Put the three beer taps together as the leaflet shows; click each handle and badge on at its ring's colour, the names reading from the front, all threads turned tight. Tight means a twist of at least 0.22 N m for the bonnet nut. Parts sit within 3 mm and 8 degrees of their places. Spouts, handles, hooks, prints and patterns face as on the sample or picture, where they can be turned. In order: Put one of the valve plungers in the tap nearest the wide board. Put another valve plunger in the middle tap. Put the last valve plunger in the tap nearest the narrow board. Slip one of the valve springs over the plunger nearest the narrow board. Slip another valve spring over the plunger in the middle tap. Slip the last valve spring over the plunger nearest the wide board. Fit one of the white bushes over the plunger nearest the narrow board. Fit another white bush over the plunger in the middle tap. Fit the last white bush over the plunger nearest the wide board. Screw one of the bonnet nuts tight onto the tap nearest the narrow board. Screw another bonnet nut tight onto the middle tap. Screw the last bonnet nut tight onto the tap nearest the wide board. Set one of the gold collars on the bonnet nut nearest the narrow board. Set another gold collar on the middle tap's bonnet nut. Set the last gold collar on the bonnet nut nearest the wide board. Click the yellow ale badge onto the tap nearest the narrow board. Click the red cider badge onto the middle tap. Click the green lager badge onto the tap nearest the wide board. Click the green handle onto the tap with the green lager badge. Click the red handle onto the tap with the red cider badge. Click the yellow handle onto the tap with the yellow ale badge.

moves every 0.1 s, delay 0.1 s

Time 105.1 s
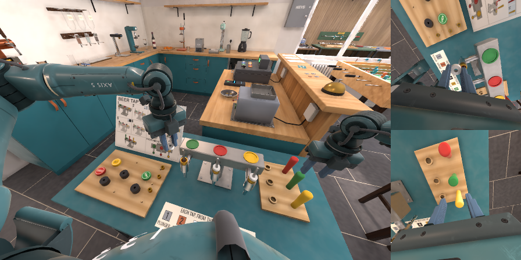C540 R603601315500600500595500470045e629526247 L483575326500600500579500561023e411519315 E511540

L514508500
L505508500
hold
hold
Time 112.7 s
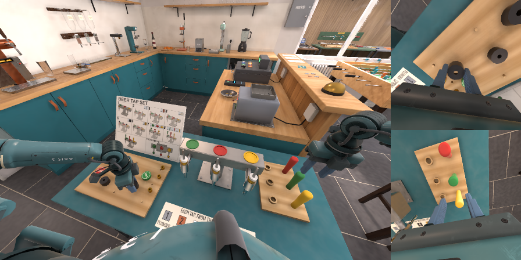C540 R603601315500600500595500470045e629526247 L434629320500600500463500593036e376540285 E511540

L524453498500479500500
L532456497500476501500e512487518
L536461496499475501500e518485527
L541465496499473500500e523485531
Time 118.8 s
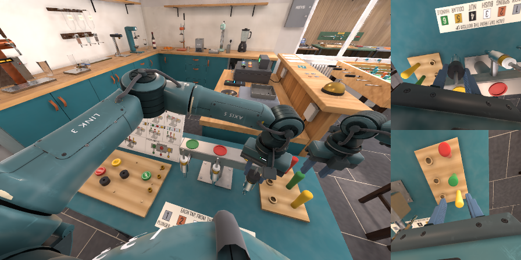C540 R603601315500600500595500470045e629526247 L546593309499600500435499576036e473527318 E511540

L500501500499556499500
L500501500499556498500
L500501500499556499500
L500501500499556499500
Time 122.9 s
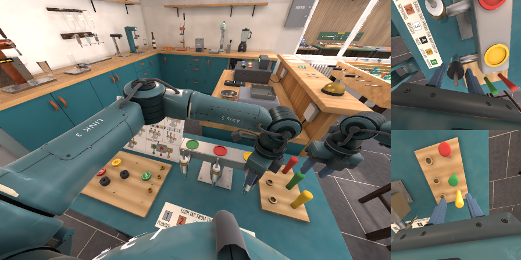C540 R603601315500600500595500470045e629526248 L546594309500600500558500582047e472531319 E511540

L500500500500446500500
L500500500500447500500e501493499
L500500500500447500500
L500500500500447501500
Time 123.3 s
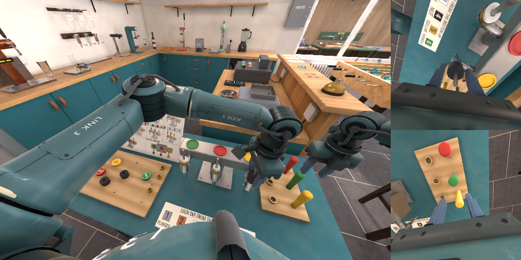C540 R603601315500600500595500470045e629526247 L546593309500600500483500599047e472529318 E511540

L500500500500446501500
L500500500500447500500
L500500500500447500500
L500500500500447501500
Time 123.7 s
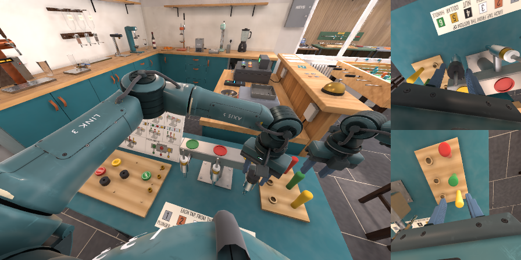C540 R603601315500600500595500470045e629526247 L546593309500600500418500558047e472527318 E511540

L500500500500446501500
L500500500500450500500
L499500500500468500500
hold
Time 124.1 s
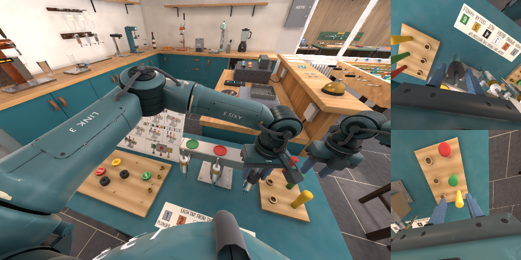C540 R603601315500600500595500470045e629526247 L546593309500600500400500495047e473525318 E511540

hold
L501500499500500500460
L501500499500500500460
L500500500500500500460
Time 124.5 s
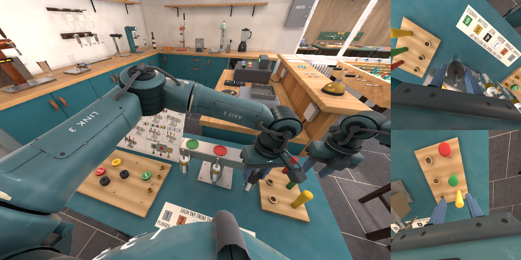C540 R603601315500600500595500470045e629526247 L546593308500600500400500493037e473525318 E511540

L500500500500500500490
L500500500500504500490
L500500500500522500490
L500500500500542500500
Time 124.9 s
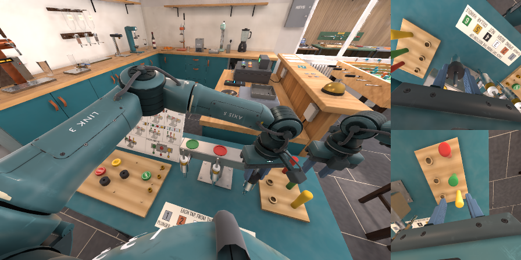C540 R603601315500600500595500470045e629526247 L546593308500600500400500507036e473525318 E511540

L500500500500552499500
L500500500500554499500
L500500500500554499500
L500500500500553499500
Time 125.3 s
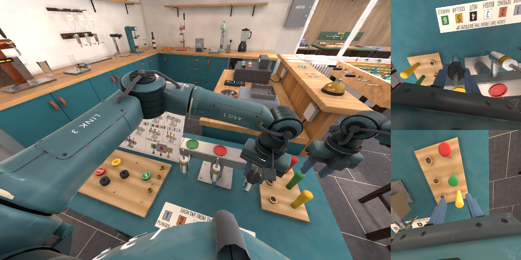C540 R603601315500600500595500470045e629526247 L546594308499600500434499575036e472528318 E511540

L500500500499553499500
L501500500499554499500
L501500500499554499500
L501500500499553499500
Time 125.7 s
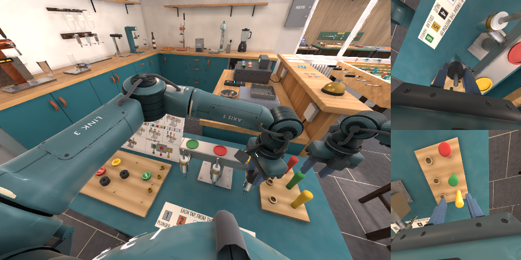C540 R603601315500600500595500470045e629526247 L546594309499600501507499600036e473530318 E511540

L501500500499553499500
L500500500499553499500
L500500500499553499500
L500500500499554499500
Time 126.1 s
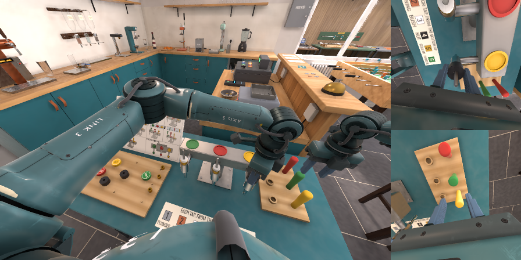C540 R603601315500600500595500470045e629526247 L546594309500600501575500566036e472531319 E511540

L501500500499554500500
L500500500499554500500
L500499500499554500500
L500499500499554500500
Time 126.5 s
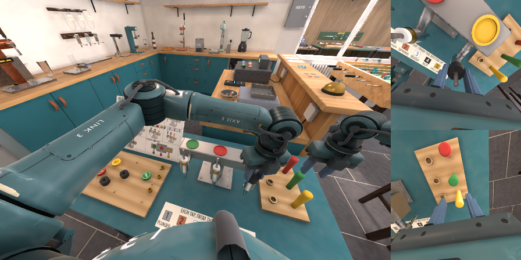C540 R603601315500600500595500470045e629526247 L546594309500600501600500492036e472533319 E511540

L500499500499553500500
L500499500499554500500
L500499500500553499500
L500499500500554499500
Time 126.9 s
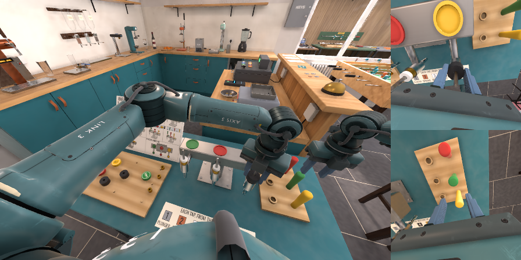C540 R603601315500600500595500470045e629526247 L546594309500600500565500424036e472534319 E511540

L500499500500554499500
L500499500500551499500
L500499500499532500500
L500499500499512500500
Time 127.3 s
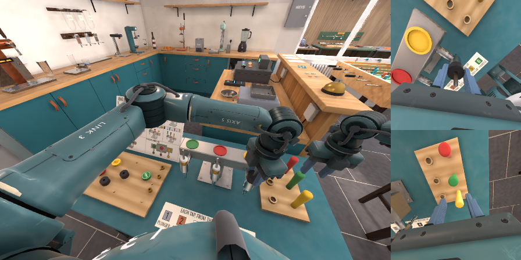C540 R603601315500600500595500470045e629526247 L546594309499600500504500400036e472534319 E511540

hold
hold
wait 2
L500499500499500499511
hold
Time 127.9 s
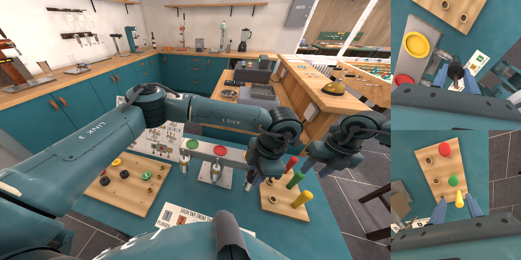C540 R603601315500600500595500470045e629526247 L546594309500600500502500400037e472534319 E511540

hold
hold
L500501500500488501500
L500500500500467501500
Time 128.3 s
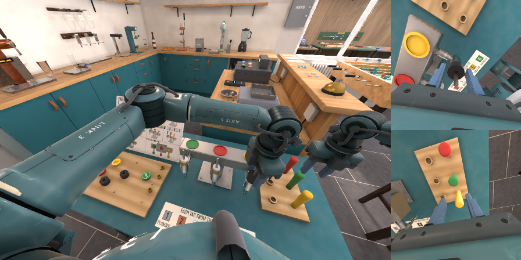C540 R603601315500600500595500470045e629526247 L546594309500600500504500400047e472535319 E511540

L500500500500452501500
L500500500500447500500
L500500500500447500500
L500500500500447500500
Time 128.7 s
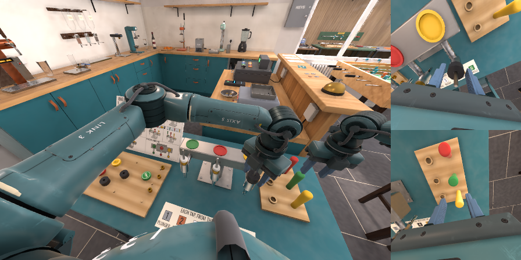C540 R603601315500600500595500470045e629526247 L546594309500600500567500425047e472534319 E511540

L500500500500448501500e502494499
L500500500500447501500
L500500500500446500500
L500500500500447500500
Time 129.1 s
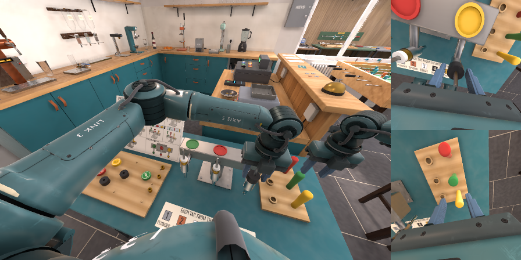C540 R603601315500600500595500470045e629526247 L546593309500600500599500484047e472532319 E511540

L500500500500447500500
L500500499500447501500
L500500499500447501500
L500500500500446500500
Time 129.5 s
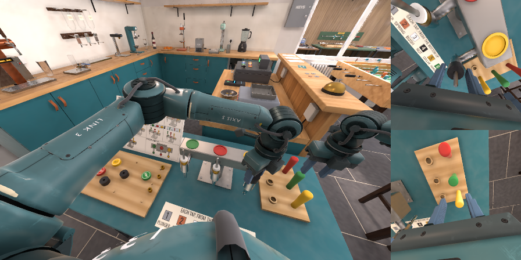C540 R603601315500600500595500470045e629526247 L546594308499600500575500566047e472531318 E511540

L500500500500447500500
L500500500500447500500
L500500500500447500500
L500500500500447501500
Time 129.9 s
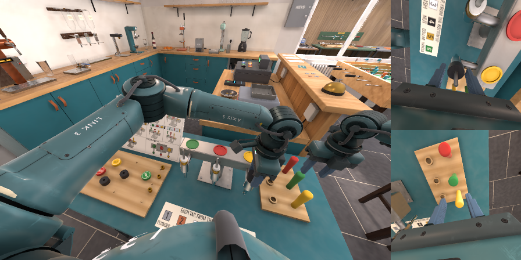C540 R603601315500600500595500470045e629526247 L546594308500600500506500600047e472529318 E511540

L500500500500447501500
L500500500500448500500
L500500500500447500500
L499500500500447501500
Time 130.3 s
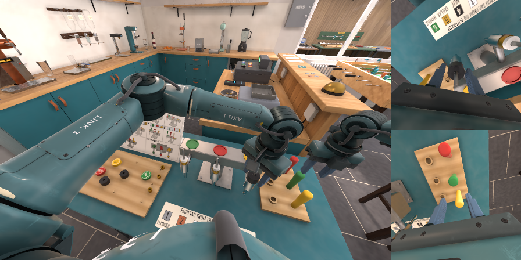C540 R603601315500600500595500470045e629526247 L546594308500600500442500581047e472528318 E511540

L500500500500447501500
L500500500500447500500
L500500500500458500500
L500500500500479500500
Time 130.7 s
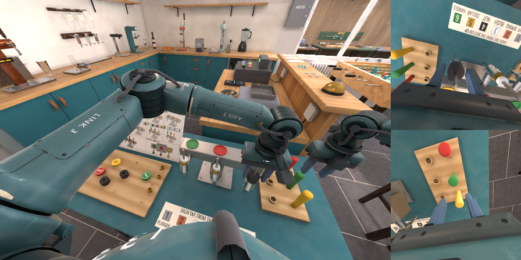C540 R603601315500600500595500470045e629526247 L546594308500600500400500508047e472526318 E511540

hold
L500500500
L500500500500501500460
L500500500500500500460
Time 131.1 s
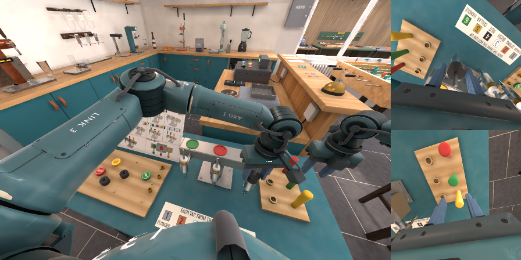C540 R603601315500600500595500470045e629526247 L546594308500600500400500498045e473526318 E511540

L500500500500500500460
L500500500500500500463
hold
hold
L500500500500512500500
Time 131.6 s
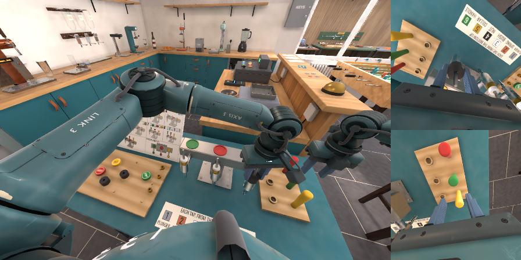C540 R603601315500600500595500470045e629526247 L546594308500600500400500498036e473526318 E511540

L500500500500533500500
L500500500500548500500
L500500500500552499500
L500500500500553499500
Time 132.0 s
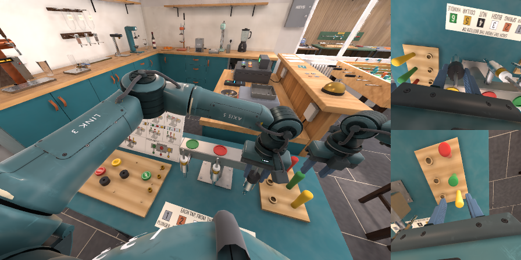C540 R603601315500600500595500470045e629526247 L546594308500600500416500555036e472528318 E511540

L500500500500553499500
L500500500500553499500
L500500500499553499500
L500500500499554499500
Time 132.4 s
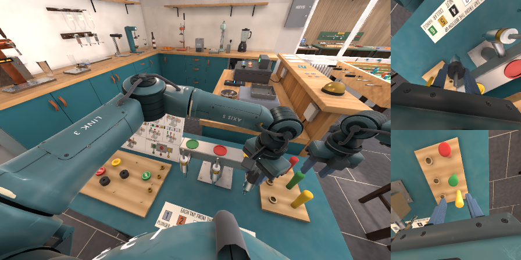C540 R603601315500600500595500470045e629526247 L546594309499600500479500598036e472530318 E511540

L500500500499554499500
L500500500499553499500
L500500500499553499500
L500500500499553499500
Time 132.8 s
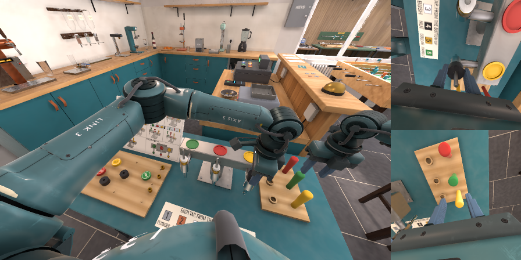C540 R603601315500600500595500470045e629526247 L546594309499600501555500584036e472531319 E511540

L500500500499553499500
L500500500499554499500
L500500500499553500500
L500500500499553500500
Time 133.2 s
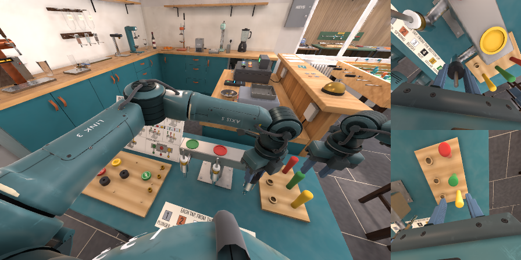C540 R603601315500600500595500470045e629526247 L546594309500600500598500521036e472533319 E511540

L500499500499553500500
L500499500500553500500
L500499500500553499500
L500499500500553499500
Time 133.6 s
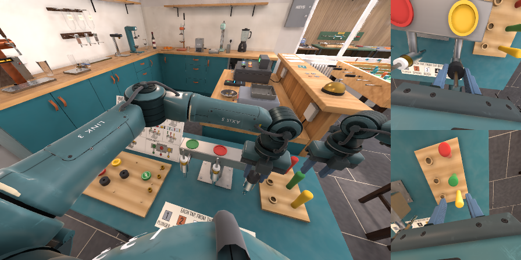C540 R603601315500600500595500470045e629526247 L546594308500600500584500445036e472534319 E511540

L500499500500553499500
L500499500499553499500
L500499500499554499500
L500499500499541499500
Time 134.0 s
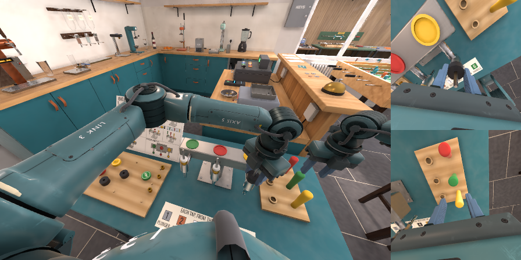C540 R603601315500600500595500470045e629526247 L546594309499600500530501404036e472534319 E511540

L500499500499520499500
hold
hold
L500499500499500499511
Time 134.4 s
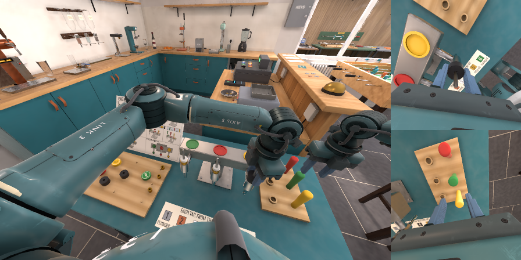C540 R603601315500600500595500470045e629526247 L546594309499600501502501400036e472535319 E511540

hold
hold
hold
L500501500500496500500
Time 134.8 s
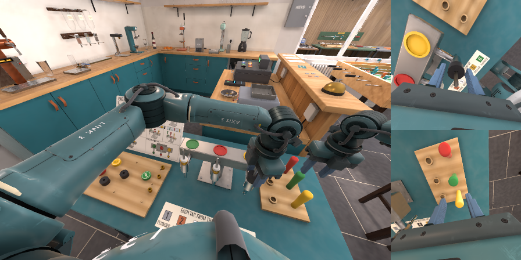C540 R603601315500600500595500470045e629526247 L546594309500600500502500400047e472535319 E511540

L500501500500478500500
L500500500500459501500
L500500500500449501500e502494499
L500500500500447500500
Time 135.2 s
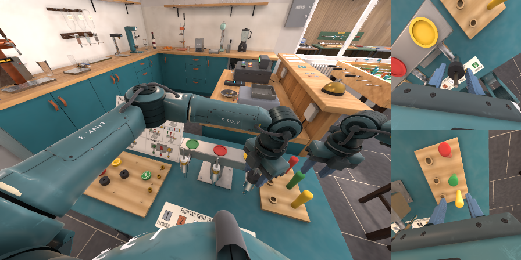C540 R603601315500600500595500470045e629526247 L546594309499600500550500414047e472534319 E511540

L500500499500447500500
L500500500500447500500
L500500500500447500500
L500500500500447500500
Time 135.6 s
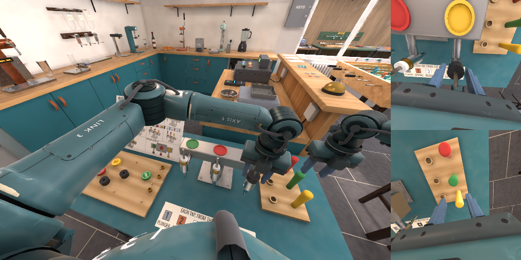C540 R603601315500600500595500470045e629525247 L546594309500600500597500474047e472532319 E511540

L500500500499447501500
L500500500499447501500
L500500500500446500500
L500500500500447500500
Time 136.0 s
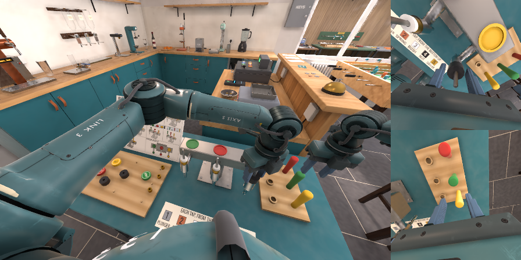C540 R603601315500600500595500470045e629525247 L546594308500600500586500551047e472531319 E511540

L500500500500447500500
L500500500500446501500
L500500500500446501500
L500500500500447501500
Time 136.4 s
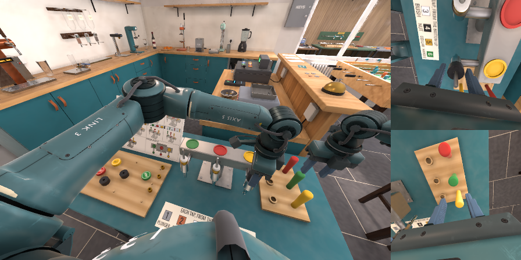C540 R603601315500600500595500470045e629525247 L546594308500600500535501594047e472530319 E511540

L500500500500447501500
L500500500500447500500
L500500500500447500500
L500500500500447501500
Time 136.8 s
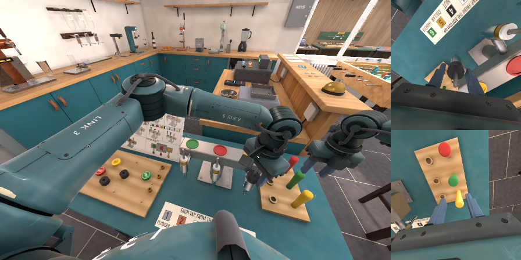C540 R603601315500600500595500470045e629525247 L546594309500600499449501586047e472529318 E511540

L500500500500447501500
L500500500500447501500
L500500500500447501500
L500500500500450500500
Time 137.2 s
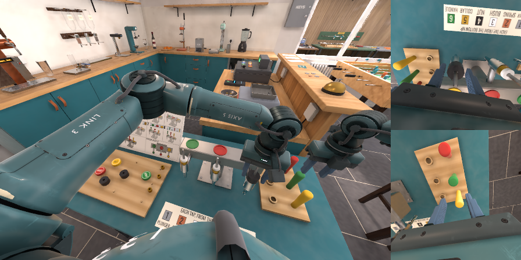C540 R603601315500600500595500470045e629525247 L546594309500600499406500535047e472527318 E511540

L500500500500468500500
hold
L500500500500498500500
L500500500500500500460
